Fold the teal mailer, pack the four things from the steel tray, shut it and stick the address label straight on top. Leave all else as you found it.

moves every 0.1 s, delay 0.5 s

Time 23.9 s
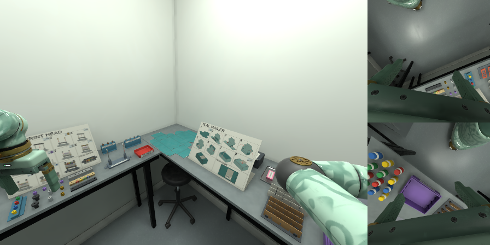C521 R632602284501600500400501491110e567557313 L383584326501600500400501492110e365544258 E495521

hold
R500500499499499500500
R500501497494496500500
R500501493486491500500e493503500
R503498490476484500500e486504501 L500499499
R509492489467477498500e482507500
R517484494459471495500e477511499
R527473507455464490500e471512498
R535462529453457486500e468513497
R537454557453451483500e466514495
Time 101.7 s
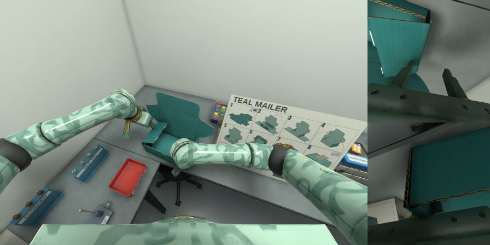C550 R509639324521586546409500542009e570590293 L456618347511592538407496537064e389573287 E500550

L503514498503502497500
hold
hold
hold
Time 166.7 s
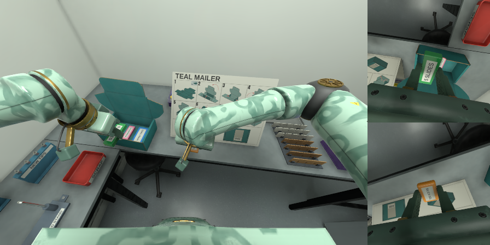C550 R507608314507595532403500523035e572548310 L441587312507596528403500523031e368547274 E500550

B497520501
B497517501
B498514501
B498510501
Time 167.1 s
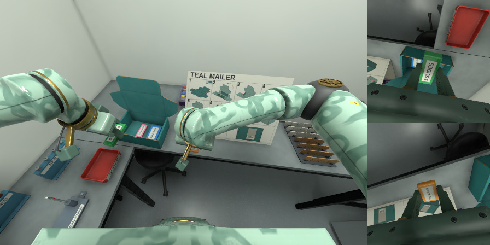C550 R508608314507595532403500523035e573548310 L441587312507596528403500523031e369547274 E500550

B499506500
hold
hold
hold
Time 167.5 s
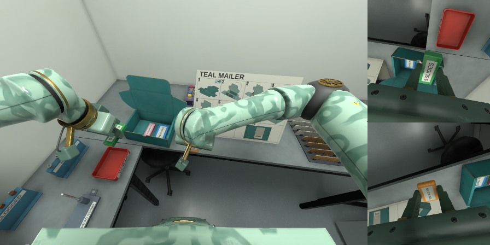C550 R508608314507594532403500523035e574548310 L441587312507596529403500523031e369547274 E500550

hold
L500501502
L503509518
L506519537
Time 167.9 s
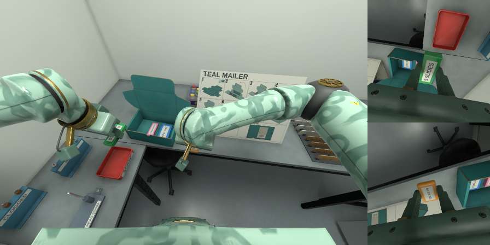C550 R507608315507594532403500523035e574548310 L441587312507596529403500523031e370547274 E500550

L507524547
L507525549
L507525549
L507525549
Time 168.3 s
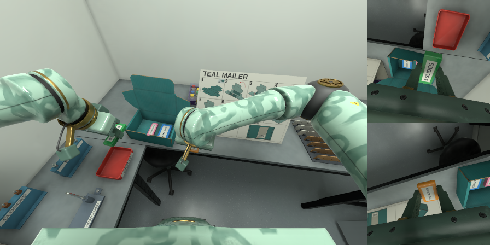C550 R507607315507594532403500523035e574548310 L441588313507596529403500523031e371549276 E500550

L506524547
L506521542501501500500
L504513526
L501504510
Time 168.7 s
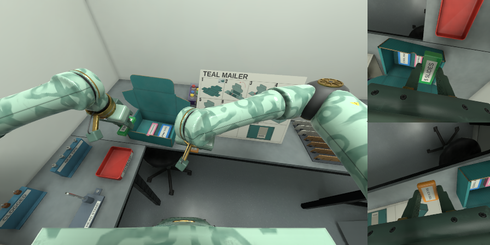C550 R507608314507594532403500523035e574548310 L444598332507596528403500523031e379557284 E500550

hold
hold
L500519500
L499538500
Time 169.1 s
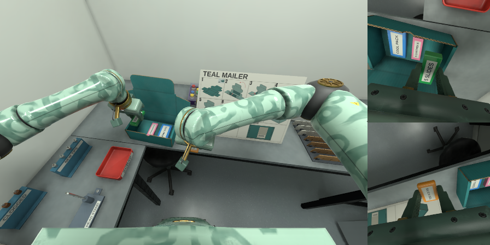C550 R507608314507595532403500523035e574548310 L447607351507596528403500523031e387562290 E500550

L499544499
L499538499
L500530499
L500524499
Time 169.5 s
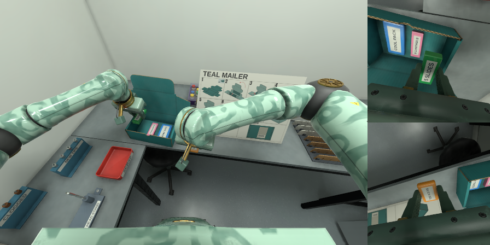C550 R507608315507594532403500523035e574548310 L447608352507596529403500523031e388564290 E500550

L500516499
L500510499
L500504500
hold
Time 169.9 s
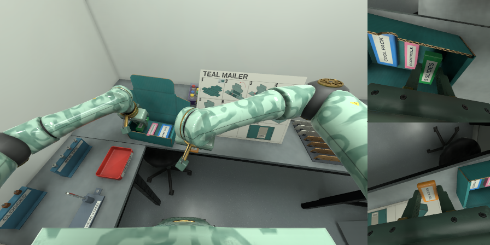C550 R507608314507595532403500523035e574548310 L446625352507596528403500523031e389572287 E500550

hold
hold
L500501500500499500510
L500501500500499500507
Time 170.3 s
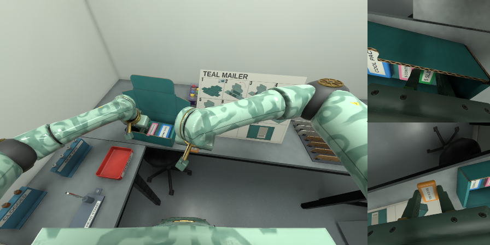C550 R507607315507594532403500523035e574548310 L446631352507596529403500523031e390574287 E500550

L500500499500500500500
L500500499
L500488500
L500467500
